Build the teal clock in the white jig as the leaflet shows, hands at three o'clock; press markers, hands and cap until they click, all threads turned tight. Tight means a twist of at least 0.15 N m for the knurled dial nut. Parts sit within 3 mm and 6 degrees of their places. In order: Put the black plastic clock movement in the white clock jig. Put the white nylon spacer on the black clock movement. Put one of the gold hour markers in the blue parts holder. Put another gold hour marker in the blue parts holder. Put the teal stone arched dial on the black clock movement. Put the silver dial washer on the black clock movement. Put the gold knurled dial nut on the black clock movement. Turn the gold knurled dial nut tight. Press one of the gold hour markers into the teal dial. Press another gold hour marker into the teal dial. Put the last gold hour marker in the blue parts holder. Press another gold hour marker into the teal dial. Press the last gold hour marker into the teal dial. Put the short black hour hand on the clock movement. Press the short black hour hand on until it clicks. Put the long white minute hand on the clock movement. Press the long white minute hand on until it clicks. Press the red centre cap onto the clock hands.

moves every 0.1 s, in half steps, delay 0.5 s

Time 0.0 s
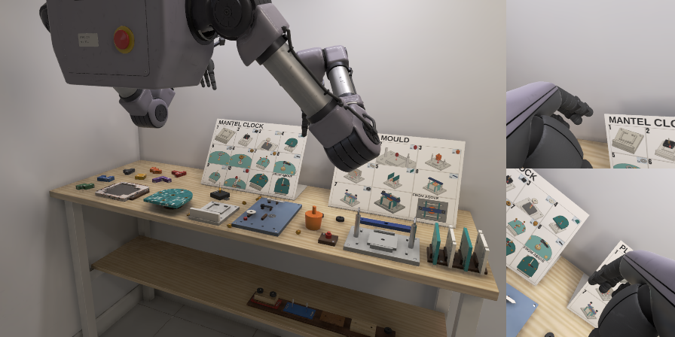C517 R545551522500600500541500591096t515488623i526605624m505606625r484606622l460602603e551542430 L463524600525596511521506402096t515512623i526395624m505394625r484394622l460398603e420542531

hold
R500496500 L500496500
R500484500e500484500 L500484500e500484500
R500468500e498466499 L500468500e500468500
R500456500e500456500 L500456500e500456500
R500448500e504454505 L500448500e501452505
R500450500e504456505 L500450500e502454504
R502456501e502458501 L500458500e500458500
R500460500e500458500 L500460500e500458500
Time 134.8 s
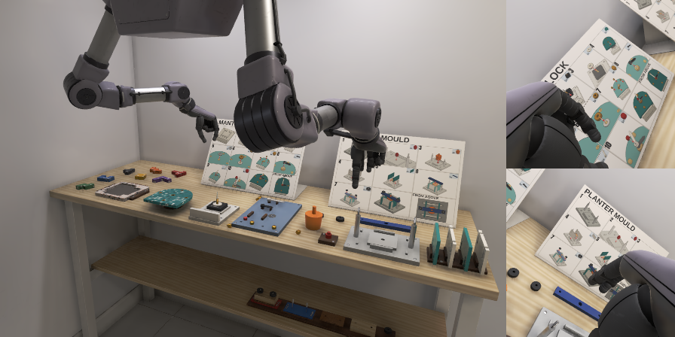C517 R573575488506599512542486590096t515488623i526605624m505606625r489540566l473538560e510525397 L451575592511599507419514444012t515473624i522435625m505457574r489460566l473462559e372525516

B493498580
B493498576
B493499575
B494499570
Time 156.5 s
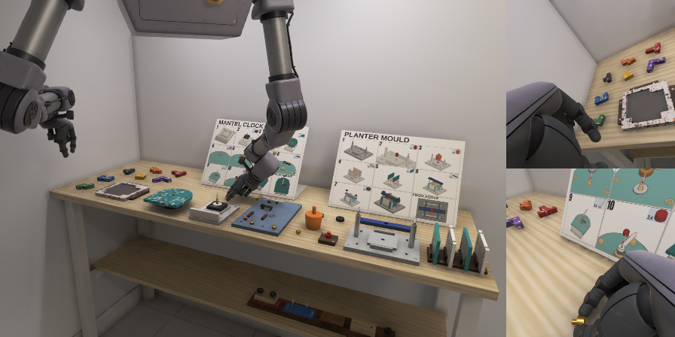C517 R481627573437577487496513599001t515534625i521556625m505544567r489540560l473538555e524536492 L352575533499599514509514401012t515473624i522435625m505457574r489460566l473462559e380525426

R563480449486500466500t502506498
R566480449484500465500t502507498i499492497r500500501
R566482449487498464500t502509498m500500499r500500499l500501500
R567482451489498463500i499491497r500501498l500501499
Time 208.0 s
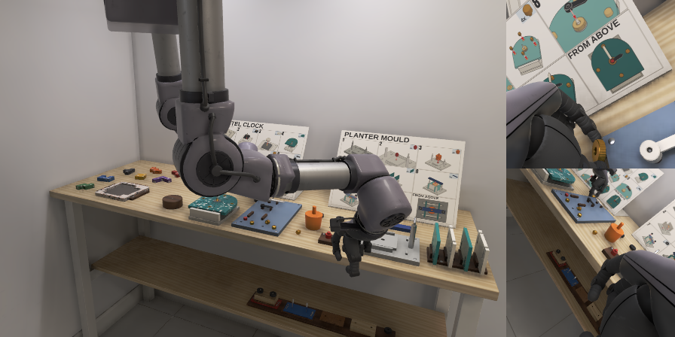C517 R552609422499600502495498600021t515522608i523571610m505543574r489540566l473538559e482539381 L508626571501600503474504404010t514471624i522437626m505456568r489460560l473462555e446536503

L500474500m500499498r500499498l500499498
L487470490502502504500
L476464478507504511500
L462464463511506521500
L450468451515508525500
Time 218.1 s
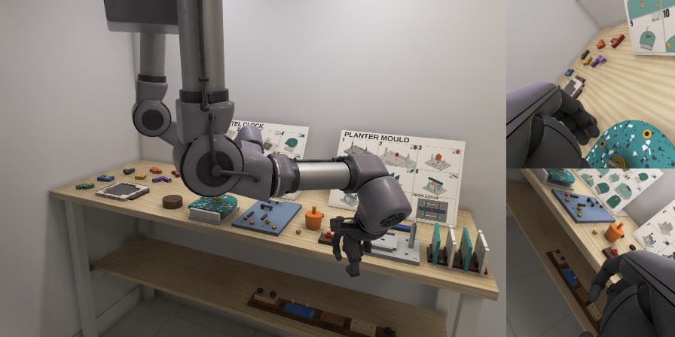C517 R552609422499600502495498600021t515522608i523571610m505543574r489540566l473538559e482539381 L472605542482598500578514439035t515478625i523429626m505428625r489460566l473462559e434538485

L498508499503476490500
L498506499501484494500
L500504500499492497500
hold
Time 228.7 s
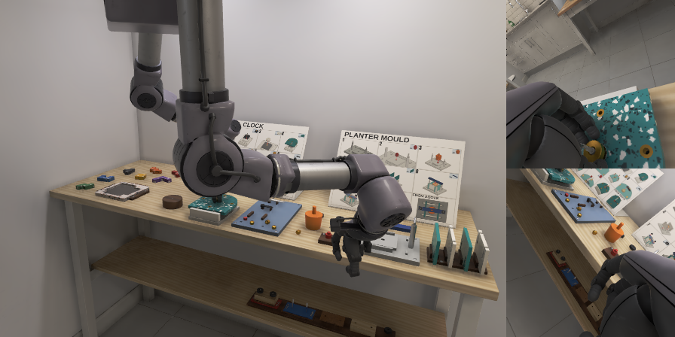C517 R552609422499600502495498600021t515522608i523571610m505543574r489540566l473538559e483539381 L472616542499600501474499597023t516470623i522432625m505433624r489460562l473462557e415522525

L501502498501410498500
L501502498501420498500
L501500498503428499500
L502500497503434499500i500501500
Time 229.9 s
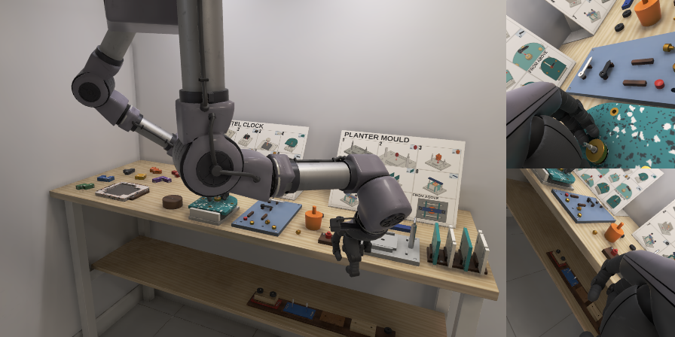C517 R552609422499600502495498600021t515522608i523571610m505543574r489540566l473538559e482539381 L472616541499600499416499445035t515478624i523428625m505429625r489460566l473462560e395522493

L502500501502396501500
L502500501502394501500
L502500501499396502500
L503500499499394502500
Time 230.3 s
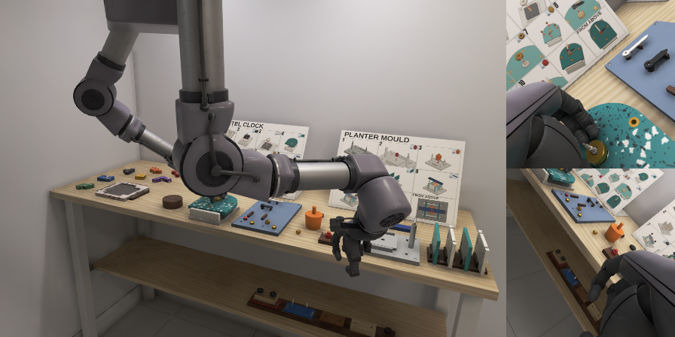C517 R552609422499600502495498600021t515522608i523571610m505543574r489540566l473538559e482539381 L472616541500600499467499406035t515478624i523429625m505429625r489460566l473462560e403528483

L501500498498394503500
L501500498498394503500
L502500501498396503500
L501500503498402503500
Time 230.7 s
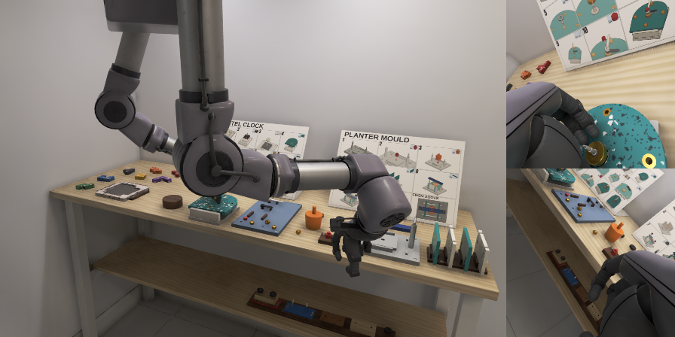C517 R552609422499600502495498600021t515522608i523571610m505543574r489540566l473538559e482539381 L472616542501600500542499409035t515478624i523429625m505429625r489460566l473462560e420535481

L500500500499418502500
L498500499497440501500
L498500499497470501500
hold
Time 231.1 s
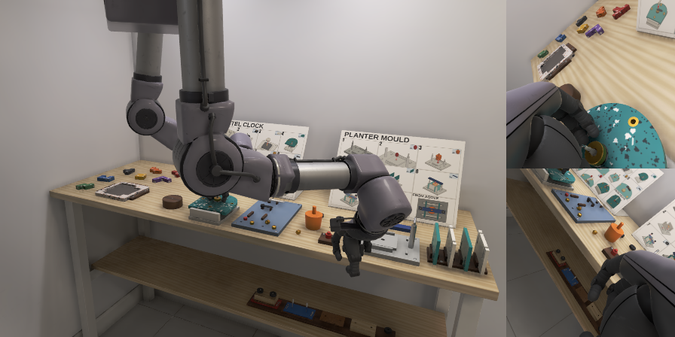C517 R552609422499600502495498600021t515522608i523571610m505543574r489540566l473538559e482539381 L472616542501600500593499464035t515478624i523429625m505429625r489460566l473462560e435538490

hold
Lt500498500i500501500m500502500
Lt500495500i500504500m500505500
hold
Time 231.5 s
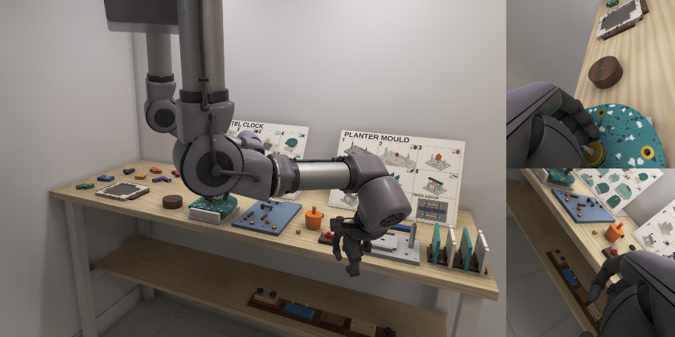C517 R552609422499600502495498600021t515522608i523571610m505543574r489540566l473538559e482539381 L472616542501600501599499517035t515478624i523429625m505429625r489460566l473462560e439537499

Lt500495500i500504500m500505500
Lt500495500i500504500m500505500
Lt500495500i500504500m500505500
Lt500495500i500504500m500505500
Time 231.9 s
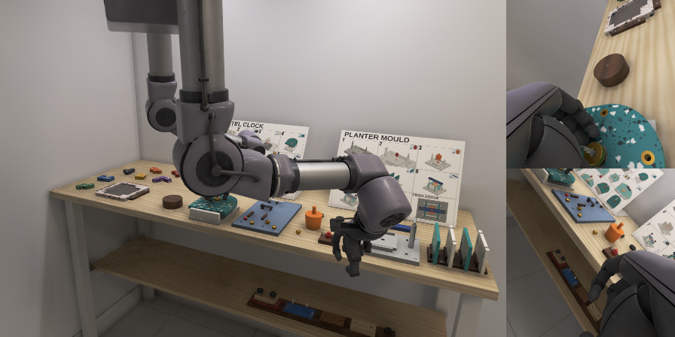C517 R552609422499600502495498600021t515522608i523571610m505543574r489540566l473538559e482539381 L472616542500600500598500518032t515477624i523430625m505430625r489460566l473462560e439537499

Lt499500500i500504500m500499500
Li500504500
Lt500498499i500499500m500502499
Lt501483495i500505498m500509497r500500499l500500499
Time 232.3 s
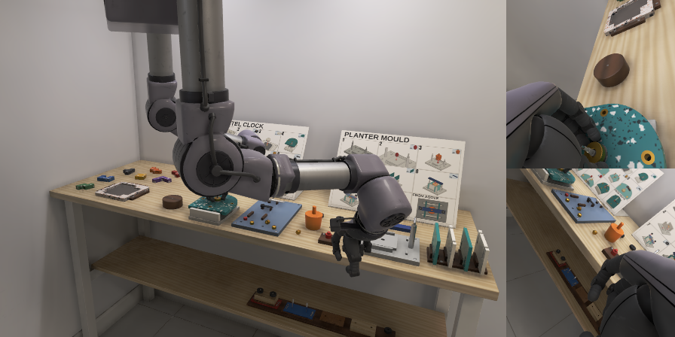C517 R552609422499600502495498600021t515522608i523571610m505543574r489540566l473538559e482539381 L472616542500600500598500518021t515472625i522435625m505436625r489460566l473462560e439537499

Lt503473491i499510496m500513495r500500497l500500497
Lt502477492i499510497m500511496
Lt503475491i499511497m500513495r500500497
Li499511496r500500497l500500498
Lt503474490i499512496m500514494l500500498
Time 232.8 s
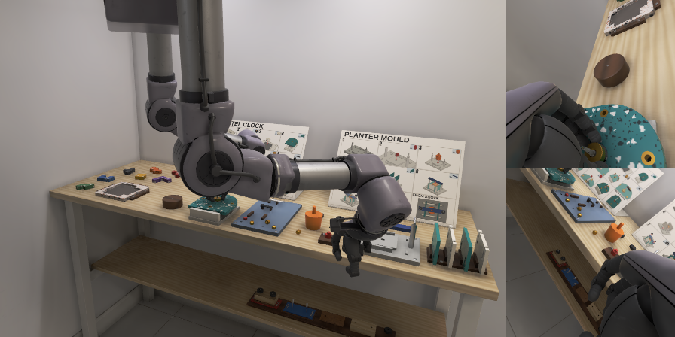C517 R552609422499600502495498600021t515522608i523571610m505543574r489540566l473538559e482539381 L472616542500600500598500518019t515471624i522437625m505437625r489460566l473462560e439537499

Lr500500497l500500498
L500500500500504500500t503472489i499512496r500499497l500500498
L500500500500522500500l500499498
L500500500500546500500t503471488i499513495m500514493r500499498l500499498
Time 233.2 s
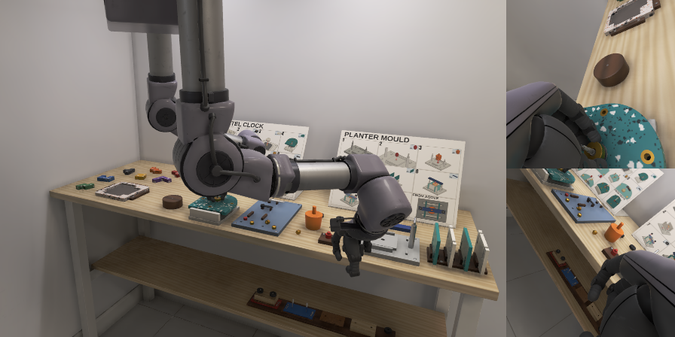C517 R552609422499600502495498600021t515522608i523571610m505543574r489540566l473538559e482539381 L472616542500600500598500518016t515469624i522438625m505437625r489460562l473462557e439537499

L501500498500574500500m500515493r500499498l500499498
L501500498500596500500t504468486i499515494m500516492l500499498
L501500498501606498500t504466485i499516494m500517492r500499499
L498500499503604499500r500499499l500499499
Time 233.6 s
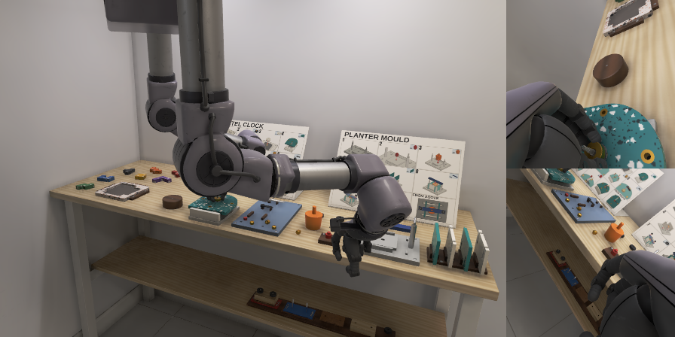C517 R552609422499600502495498600021t515522608i523571610m505543574r489540566l473538559e482539381 L472616542500600500599500511016t515469624i522438625m505438625r488459558l473462554e439537498

L498500499503604499500r500499499
L498500499501606498500
L498500499501606498500
L498500499501606498500
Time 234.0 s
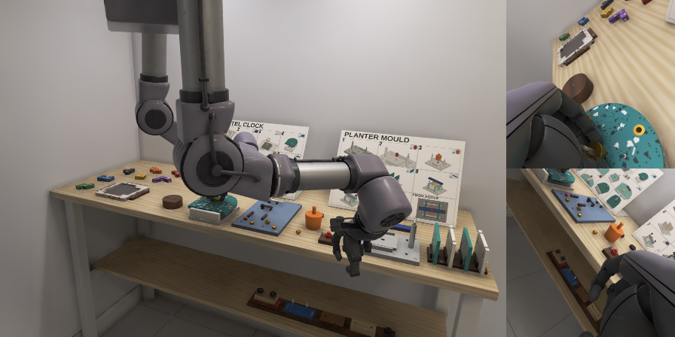C517 R552609422499600502495498600021t515522608i523571610m505543574r489540566l473538559e482539381 L472616542500600499581499442016t515468624i522438625m505438625r488458556l472461551e431537487

L497500501501604498500
L497500501501608498500
L497500501501606498500
L497500501499602497500
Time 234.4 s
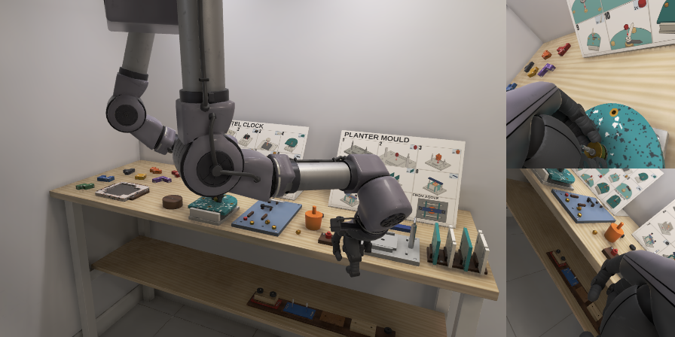C517 R552609422499600502495498600021t515522608i523571610m505543574r489540566l473538559e483539381 L472616541500600499526499403016t515468624i522438625m505438625r488457556l472460551e415533480

L497500501499588497500
L499500502501572498500
L498500503500566500500
L498500503500566500500
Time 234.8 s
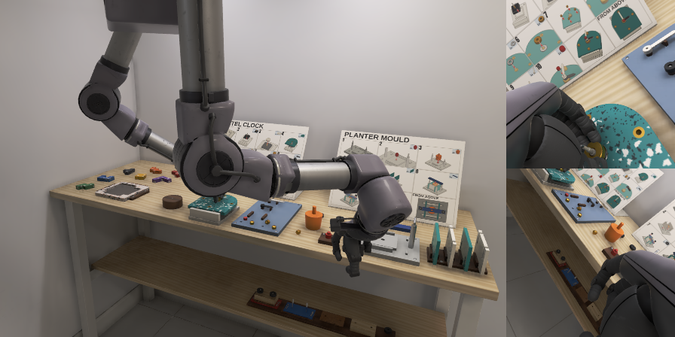C517 R552609422499600502495498600021t515522608i523571610m505543574r489540566l473538559e483539381 L472616541499600500452500412015t516468624i522438625m505438625r488457556l472460551e400526486

L498500503500564500500
L498500503500564500500
L499502502500572500500t502467485
L499502502497578501500
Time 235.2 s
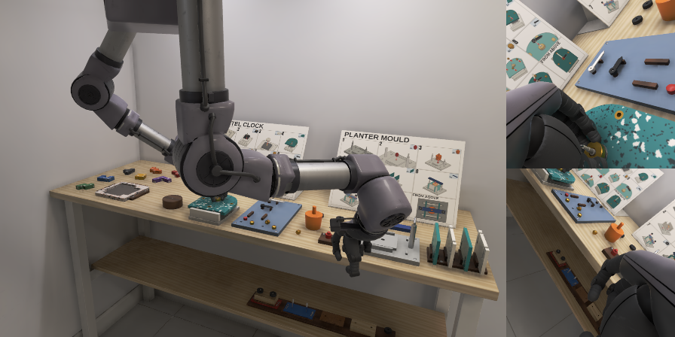C517 R552609422499600502495498600021t515522608i523571610m505543574r489540566l473538559e482539381 L472616541500600500412500453015t516468624i522438625m505438625r488457556l472460551e394521496

L499500502497584501500
L499500502498596499500
L501500503498602499500
L501500503497606501500
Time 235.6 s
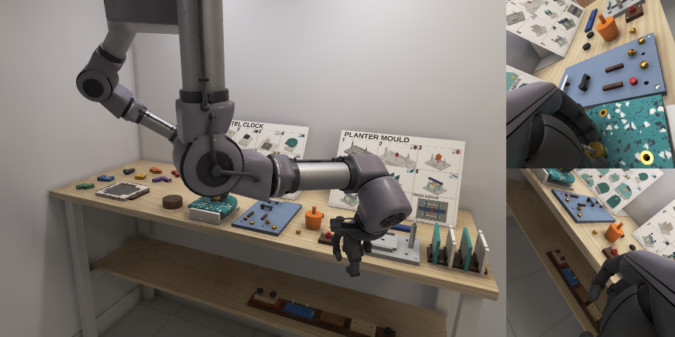C517 R552609422499600502495498600021t515522608i523571610m505543574r489540566l473538559e482539381 L472616541500600501400500500015t517468624i522438625m505438625r488457556l472460551e394516511

L501500503499606502500
L501500503500606500500
L502500501499604502500
L502500501499606502500
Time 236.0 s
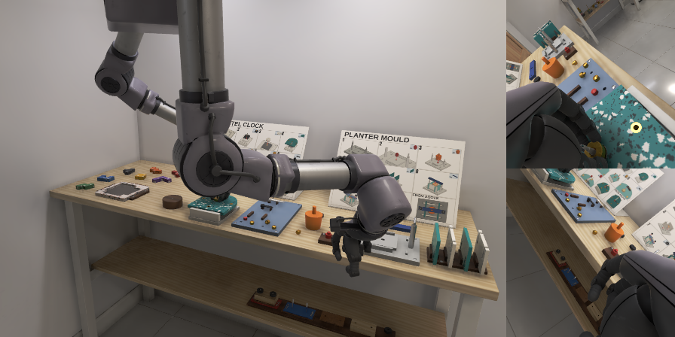C517 R552609422499600502495498600021t515522608i523571610m505543574r489540566l473538559e482539381 L472616541500600501422500563015t516468624i522438625m505438625r488457556l472460551e403516524

L502500501499604502500
L502500501501604503500
L503500499501602503500
L503500499501580503500
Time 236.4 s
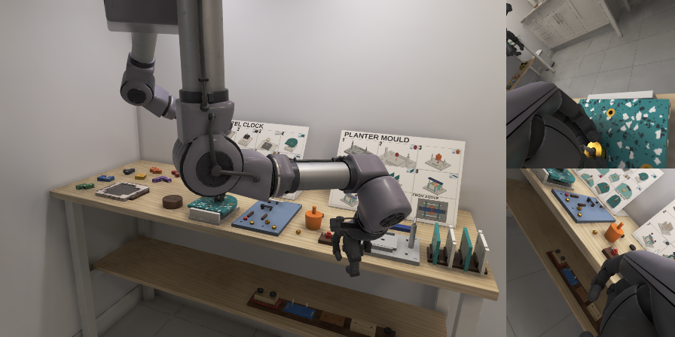C517 R552609422499600502495498600021t515522608i523571610m505543574r489540566l473538559e482539381 L471616542501600501489500599015t515468624i522438625m505438625r488457556l472460551e420524524

L503500499501558503500
L501500498501530503500
hold
L500500500500502500500
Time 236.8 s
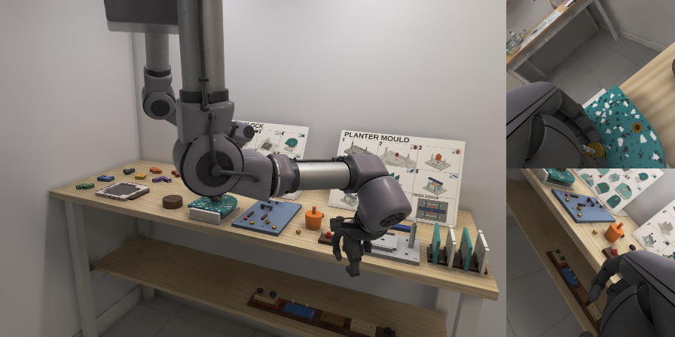C517 R552609422499600502495498600021t515522608i523571610m505543574r489540566l473538559e482539381 L472616542501600500560500580015t515468624i522438625m505438625r488457556l472460551e435532514

hold
Lt501477491i499512496m500513494
Lt500493498i500504499m500504499
Lt500501500i500499500m500499500
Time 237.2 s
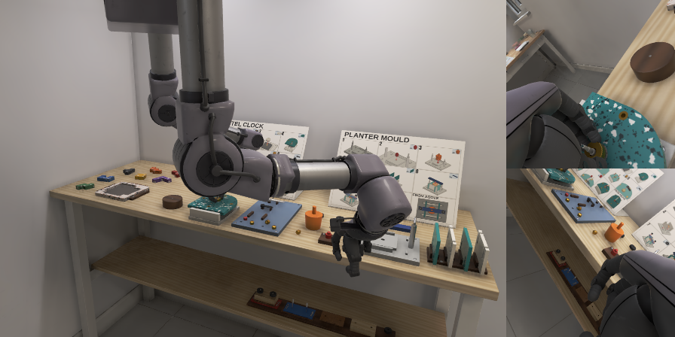C517 R552609422499600502495498600021t515522608i523571610m505543574r489540566l473538559e482539381 L472616542500600500579500561015t515468624i522438625m505438625r488457556l472460551e439535509

hold
Li500499500m500499500
Lt500501500i500499500m500499500
Lt500503500i500497500m500497500
Lt500508500i501492500m500493500r500501503l500501503
Lt500510500i501491500m500491500r500502506l500501504
Lt500510500i500495500m500494500r500503507l500501504
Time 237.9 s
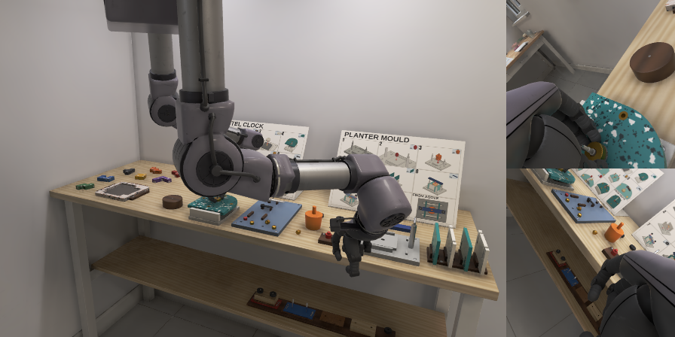C517 R552609422499600502495498600021t515522608i523571610m505543574r489540566l473538559e482539381 L472616542500600500579500561020t515471624i522435625m505435626r488457556l472460551e438535509

Li500499500r500502506l500501505
Lr500500505
L500500500500496500500t500499500l500501503
L500500500500476500500t500497500m500501500l500501502
L500500500500452500500t500491499i500503500m500504499r500500499l500501500
L497500501500426500500t501486498i500506499m500507498r500500497l500500498
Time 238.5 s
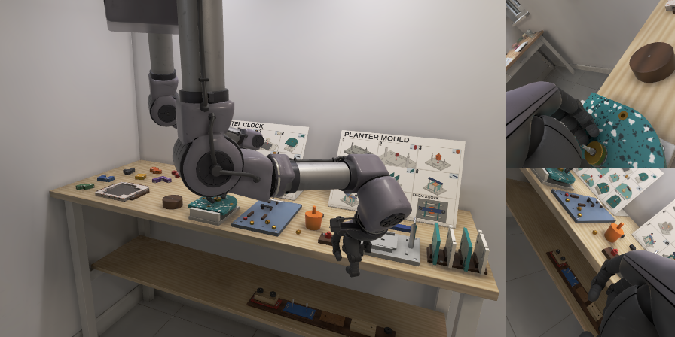C517 R552609422499600502495498600021t515522608i523571610m505543574r489540566l473538559e482539381 L472616542500600500579500561038t515480624i523427625m505427625r489460562l473461555e438535509

L498500499500406500500t501485497i499507499m500507498
L498500499498398499500t500504501i500498500m500498501r500500502l500500501
L498500499499396497500t499509502
L498500499499394497500t499511502i501494501m500495502
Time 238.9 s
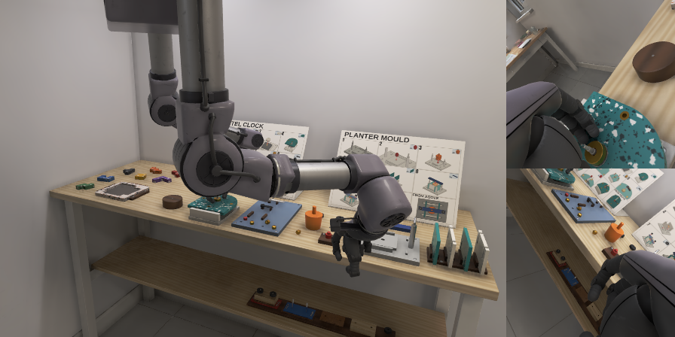C517 R552609422499600502495498600021t515522608i523571610m505543574r489540566l473538559e482539381 L472616542500600500567500574036t515479624i523429625m505428625r489460566l473463559e437533512

L499500497499394497500
L499500497499396497500m500498500
L499502497499394497500t500501500m500498500
L498502499499396497500t500499500
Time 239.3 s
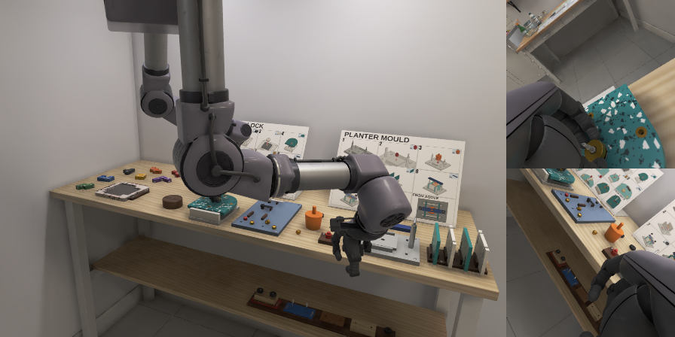C517 R552609422499600502495498600021t515522608i523571610m505543574r489540566l473538559e483539381 L472616542499600501511499599025t516472623i522432625m505432625r489460565l473463558e424526522

L498502499499398497500t500498500
L498502499501404498500
L499502497501412498500t501498500
L502502497501420498500
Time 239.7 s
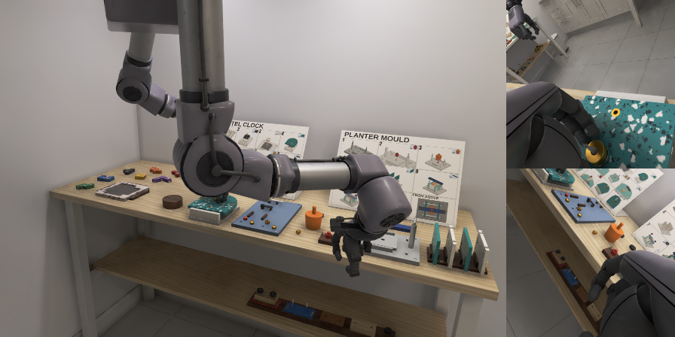C517 R552609422499600502495498600021t515522608i523571610m505543574r489540566l473538559e483539381 L472616542499600501438499578037t515480625i523428625m505429625r489460566l473463559e406517525

L501502498503428499500i500501500
L501502498503434499500m500501500
L501500498503436499500
L502500497503434499500
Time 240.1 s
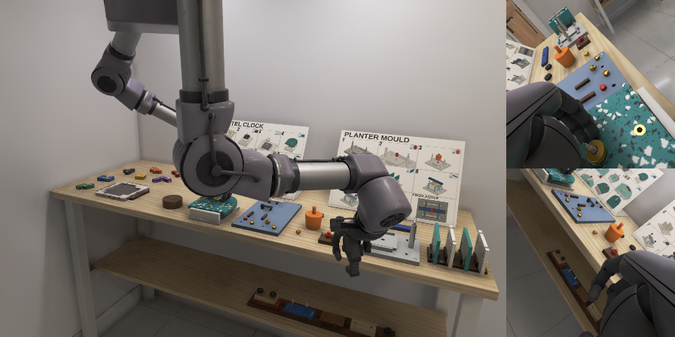C517 R552609422499600502495498600021t515522608i523571610m505543574r489540566l473538559e483539381 L471616542499600499400499510036t514478625i523428625m505428625r489460566l473463559e395515515

L504502498503434499500
L502502497503428499500
L503500499503414499500i500499500
L503500499502402501500
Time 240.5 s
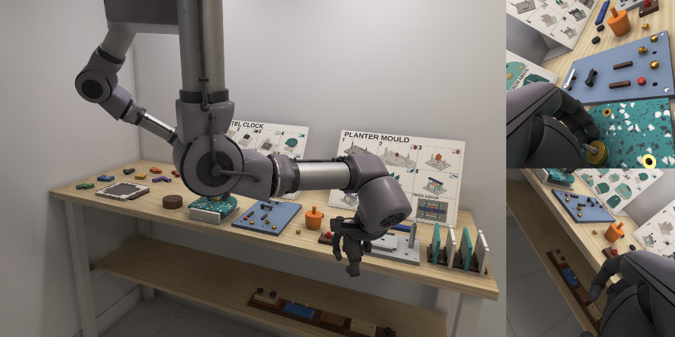C517 R552609422499600502495498600021t515522608i523571610m505543574r489540566l473538559e482539381 L472616542499600499406499466035t515478625i523429625m505428625r489460566l473463559e394520499

L503500502502398501500
L502500501502394501500
L500500500502394501500
L501500498502396501500
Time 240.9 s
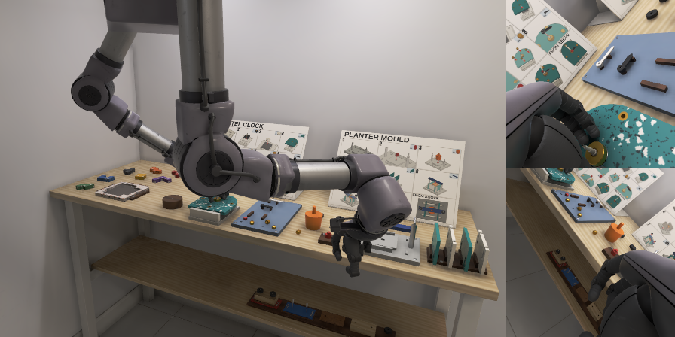C517 R552609422499600502495498600021t515522608i523571610m505543574r489540566l473538559e482539381 L472616541500600499436499423034t515478625i523429625m505428625r489460566l473463559e398525488

L502500501499396502500
L502500501499396502500t500501500
L502500501498396503500
L500502500498396503500
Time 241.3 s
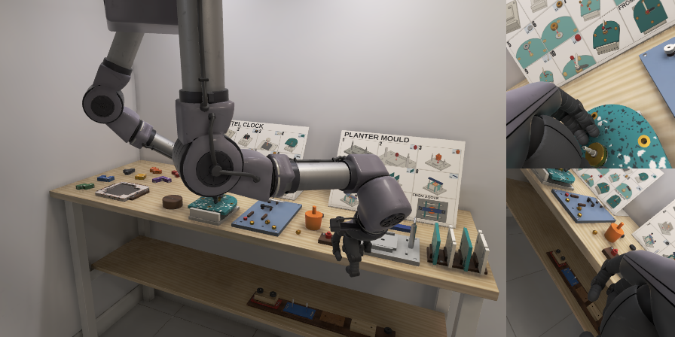C517 R552609422499600502495498600021t515522608i523571610m505543574r489540566l473538559e482539381 L472616541501600499507499400034t515478625i523428625m505428625r489460566l473463559e412532480

L500500500498396503500
L498500499498402503500
L500500500498422503500t500499500
L500500500497444501500
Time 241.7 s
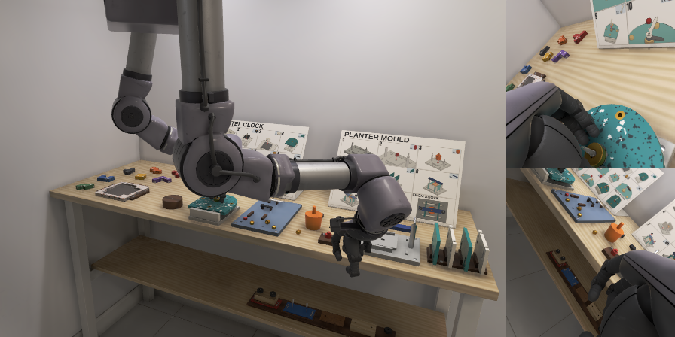C517 R552609422499600502495498600021t515522608i523571610m505543574r489540566l473538559e482539381 L472616542502600500574499433035t515478625i523428625m505428625r489460566l473463559e429537485

L500500500497472501500
hold
hold
Lt500497500i500502500m500502500
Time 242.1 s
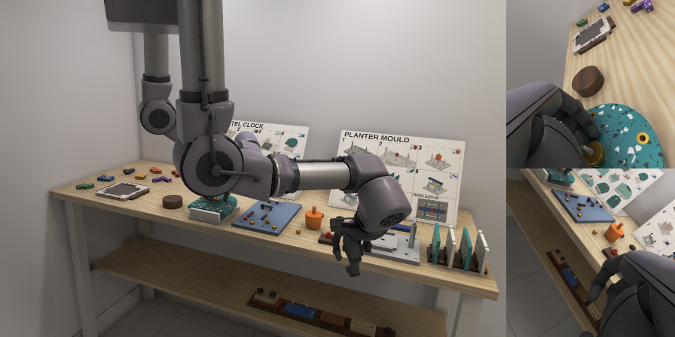C517 R552609422499600502495498600021t515522608i523571610m505543574r489540566l473538559e482539381 L472616542501600501600499500035t515479625i523428625m505428625r489460566l473463559e439537497

Lt500494500i500505500m500505500
hold
Lt500494500i500505500m500505500
Lt500494500i500505500m500505500
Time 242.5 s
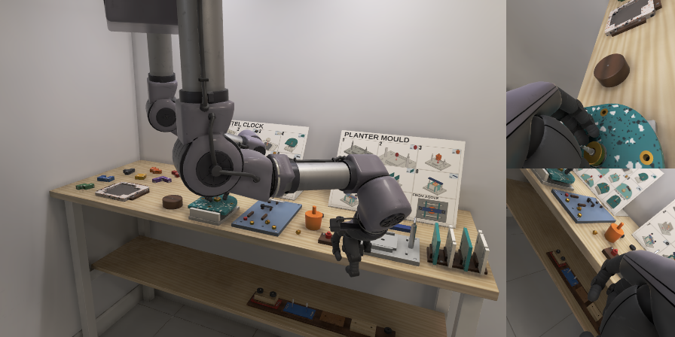C517 R552609422499600502495498600021t515522608i523571610m505543574r489540566l473538559e482539381 L472616542500600500598500518034t515478625i523428625m505428625r489460566l473463559e440537499

Li500505500m500505500
Lt500494500i500505500m500499500
Lt500496498i500502499m500502499
Lt502482494i499508497m500508496r500500498l500499499
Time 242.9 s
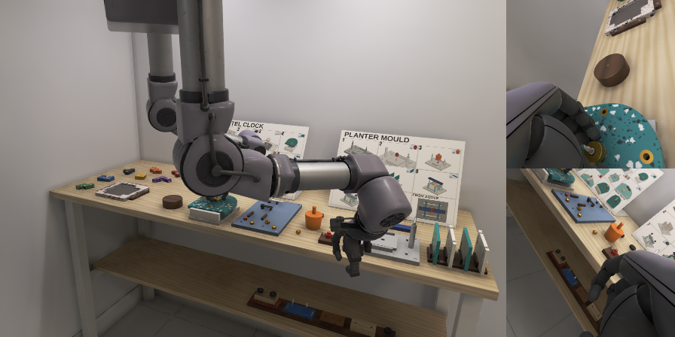C517 R552609422499600502495498600021t515522608i523571610m505543574r489540566l473538559e482539381 L472616542500600500598500518023t515472625i522434625m505434625r489460566l473463559e440537499

Lt503471488i499514495m500515494r500500497l500500497
Lt503475490i499512496m500513495
Lt503476491r500500497l500500498
Lr500500497l500500498
Ll500500498
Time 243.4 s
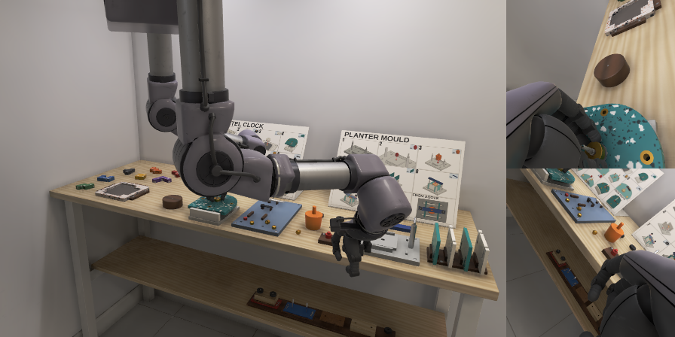C517 R552609422499600502495498600021t515522608i523571610m505543574r489540566l473538559e482539381 L472616542500600500598500518018t515469624i522437625m505435625r489460566l473463559e440537500

Lr500500497l500500498
L498500499500506500500
L498500499500526500500r500499497l500499498
L498500499500550500500
L500500500501576498500t503474490i499513496r500499498l500499498
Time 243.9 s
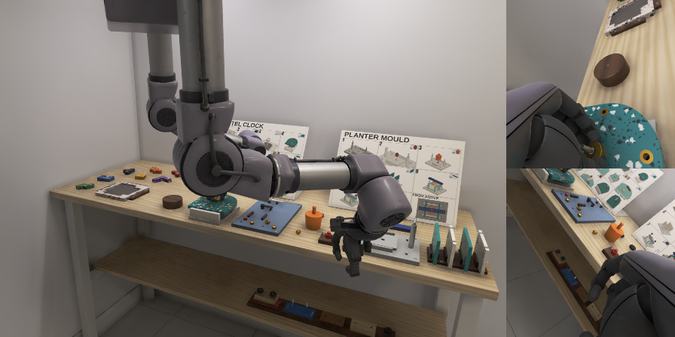C517 R552609422499600502495498600021t515522608i523571610m505543574r489540566l473538559e482539381 L472616542500600500598500518016t514468624i522437625m505436625r489460561l473462556e440537499

L500500500501596498500t503470487i499515495m500514494r500499498
L498500499502604501500t504467485i499516494m500516493l500499499
L498500499502606501500r500499499l500499499
L498500499501606498500i499516494
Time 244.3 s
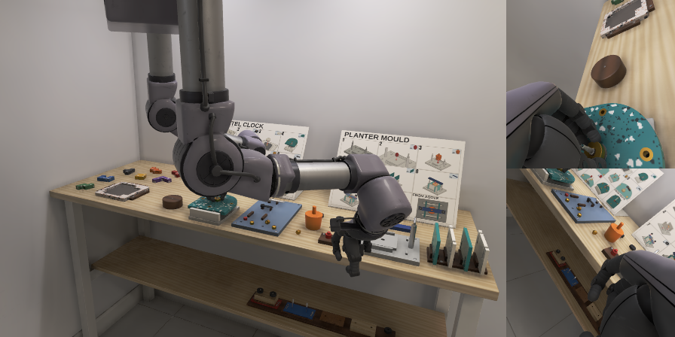C517 R552609422499600502495498600021t515522608i523571610m505543574r489540566l473538559e482539381 L472616542500600499600500505016t515468624i522437625m505437625r488459558l473462553e438537496

L498500499501608498500l500499499
L497500501501606498500
L497500501501604498500
L497500501501606498500
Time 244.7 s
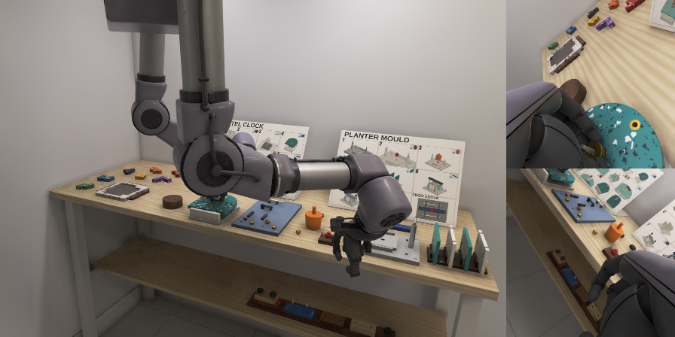C517 R552609422499600502495498600021t515522608i523571610m505543574r489540566l473538559e483539381 L472616542500600499575500433015t515468624i522438625m505437625r488458556l472461552e428537484

L499500502501604498500
L499500502499604497500
L497500501499602497500
L499500502501586498500
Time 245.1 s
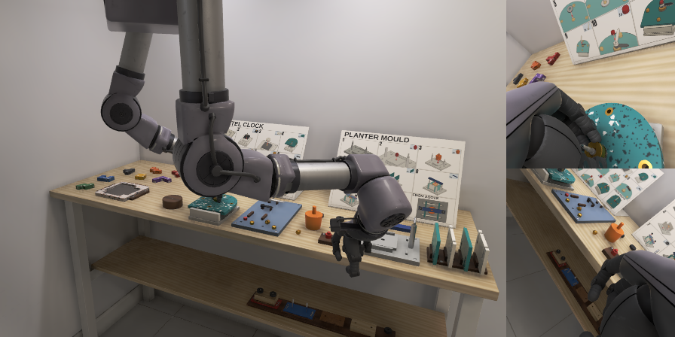C517 R552609422499600502495498600021t515522608i523571610m505543574r489540566l473538559e483539381 L472616541499600499515499401015t516468624i522438625m505437625r488457556l472460551e410531480

L499500502501570498500
L499500502498566499500
L499500502498566499500
L501500503500566500500t502467485
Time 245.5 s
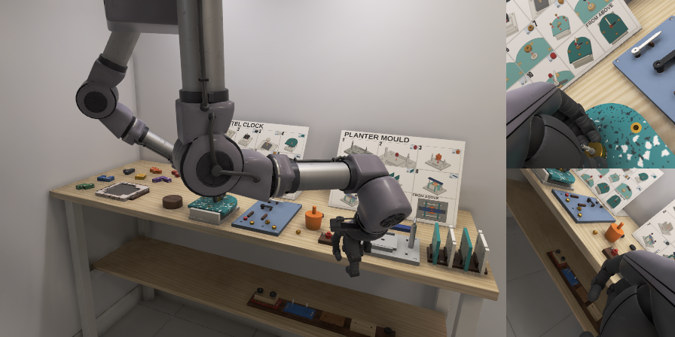C517 R552609422499600502495498600021t515522608i523571610m505543574r489540566l473538559e482539381 L472616541499600499442499419015t516468624i522438625m505437625r488457556l472460551e397524489

L501500503500566500500
L501500503500572500500
L501502503498578499500
L502500501497586501500
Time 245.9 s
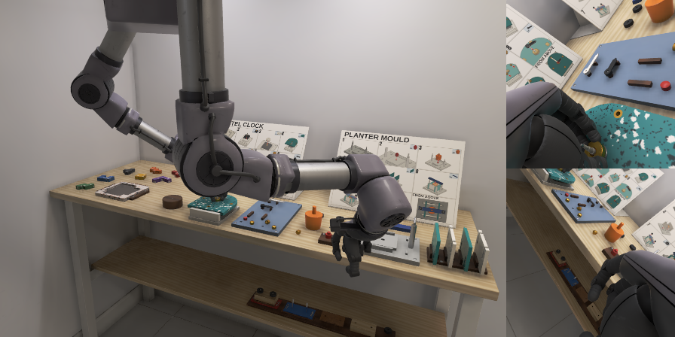C517 R552609422499600502495498600021t515522608i523571610m505543574r489540566l473538559e482539381 L472616541500600500409500459015t516467624i522437625m505437625r488457556l472460551e393520499

L502500501498594499500
L502500501498600499500
L502500501498606499500
L503500502497606501500
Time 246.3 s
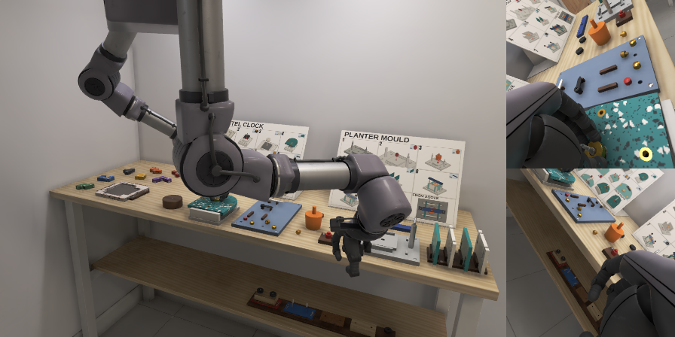C517 R552609422499600502495498600021t515522608i523571610m505543574r489540566l473538559e482539381 L471616541500600501400500509015t516467624i522437625m505437625r488457556l472460551e395515516

L503500502499606502500
L503500499499604502500
L503500499499606502500
L503500499499606502500
